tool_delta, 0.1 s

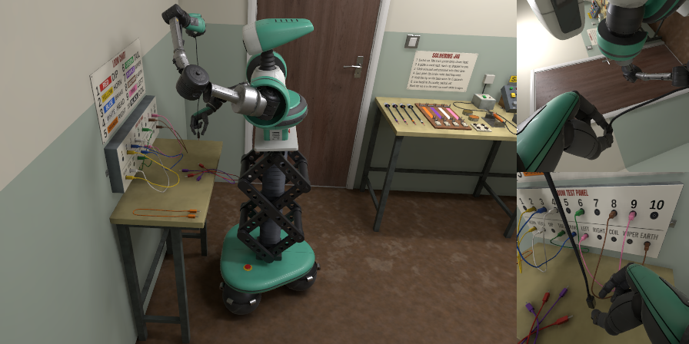R -259 839 1720, 3 77 -64, -100 0 -5, 11, tips 15 29 124, 16 65 125, 7 44 74, -10 40 66, -21 39 60. L -263 383 1753, -26 51 82, -95 1 -30, 1, tips 16 -35 124, 16 -57 126, 7 -45 62, -10 -43 56, -22 -42 51. Base. Camera 1768, 2 52 85, 100 -4 0

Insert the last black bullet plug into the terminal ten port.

R500501500500500500499t500500500i500500500m500499500r500500499l500500500 L500500500500500500499t501489497i502511495m500500501r500500500l500500500 B500500500
